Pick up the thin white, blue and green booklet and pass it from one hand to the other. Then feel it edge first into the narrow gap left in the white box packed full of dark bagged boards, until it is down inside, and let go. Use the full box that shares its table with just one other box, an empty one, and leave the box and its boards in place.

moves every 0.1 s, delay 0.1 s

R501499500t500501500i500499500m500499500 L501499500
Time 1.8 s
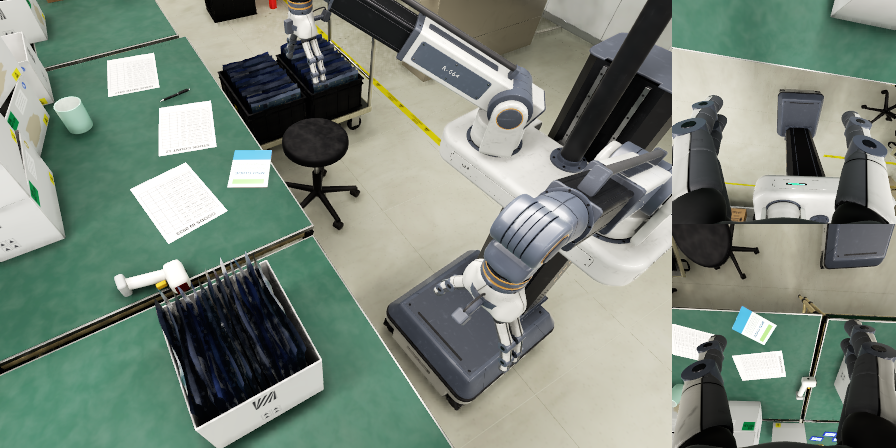C552 R481654504499600500557500418126t500425646i512574647m488574647e503604498 L557655318500600500442500581126t500575645i512426647m488426647e576604333

R498501500499502501500t500503501i500498501m500498501
R492505499499506502500t500506503i500495502m500495502
R484510499498511504500t500504501i500497501m500497501
R476515499496516507500t500514504i500489503m500489503
R471519499495519508500t500500498i500499499m500499499
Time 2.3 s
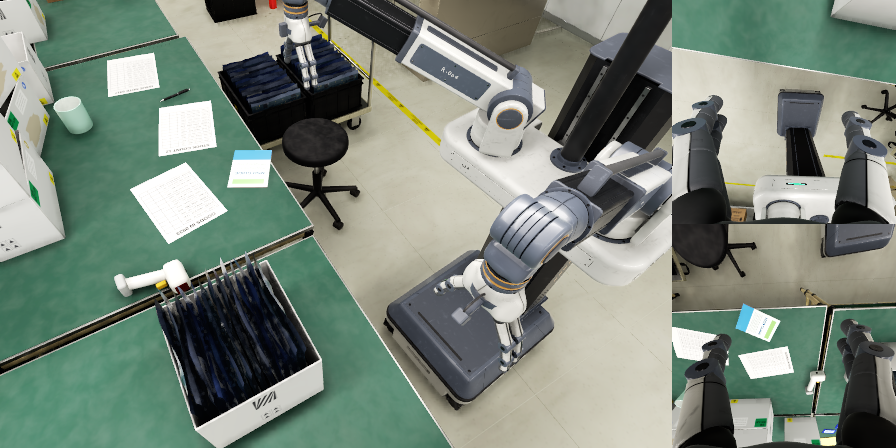C552 R475658504495600498547500412122t500431648i512569648m488569648e501606498 L557655318500600500442500581126t500575645i512426647m488426647e576604333

R470520498495520508500t500498497i500500498m500500498
R471520498494521508500t500496497i500502498m500502498
R471519498493522508500t500502499i500499499m500499499
R471519498492522507500t500504499i500497499m500497499
R472519497491521507500t500505499i500497499m500497499
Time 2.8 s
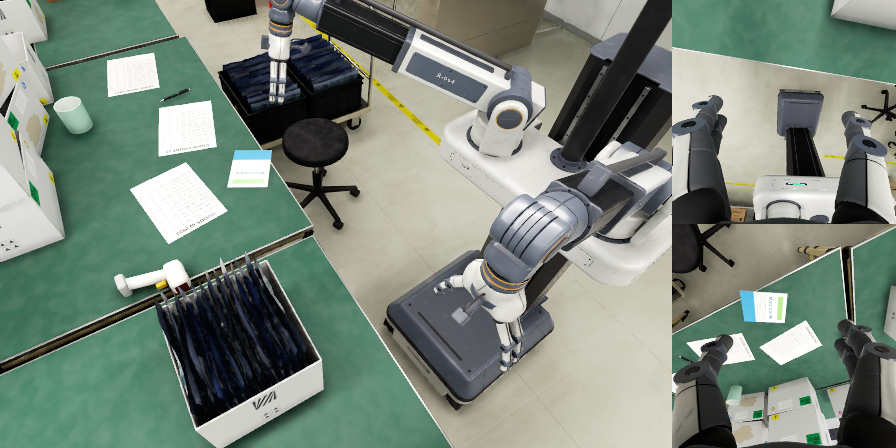C552 R458669502479597491510493401115t500434646i512566647m488566647e495616501 L557655318500600500442500581126t500575645i512426647m488426647e576604333

R473518498490522507500t500503500i500496500m500496500
R474518498490522507500t500502500i500495500m500495500
R474518498489522506500t500502500i500495500m500495500
R474517498488522506500t500503500i500495500m500495500
R475517499488522506500t500503500i500495500m500495500
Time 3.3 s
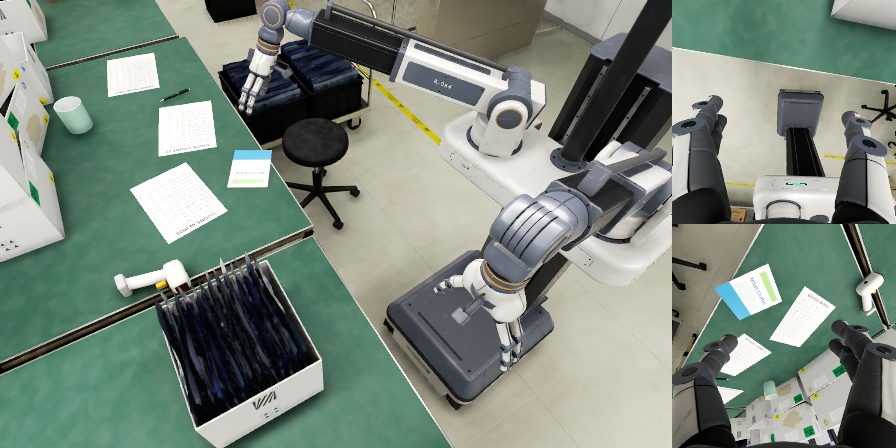C552 R442680501464592484471473408103t500439645i512559647m488559647e489628503 L557655318500600500442500581126t500575645i512426647m488426647e576604333

R476517500487523505500t500504500i500495500m500495500
R477517500486523505500i500495500m500495500
R478517500486522505500t500504500i500495500m500495500
R479516501486522505500i500495500m500495500
R479516502485522504500t500504500i500496500m500496500
